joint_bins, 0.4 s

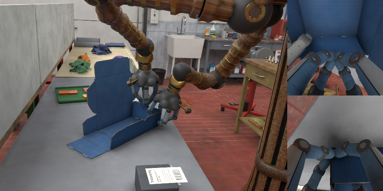R joints 42 35 -110 128 14 -108 41, 446 14 27, 34 -1 -94, 75 60 26, 13, tips 0 -14 168, 13 -4 168, 4 18 170, -21 -5 171. L joints 27 99 -121 120 -102 48 131, 531 5 107, 4 -19 -98, 81 58 -8, 2, tips 0 10 180, 11 -1 181, 0 -12 180, -12 -1 180. Torso joints 381. Base. Camera -51 1076 558, 46 -83 -33, -86 -50 6

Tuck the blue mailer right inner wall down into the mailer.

128 128 129 127 129 128 127 1 128 128 128 128 128 128 128 129 128 128 128 128 127 122 123 123 122 126 127 0 128 129 128 128 128 128 128 128 128 127 127 128 128 128 128 128
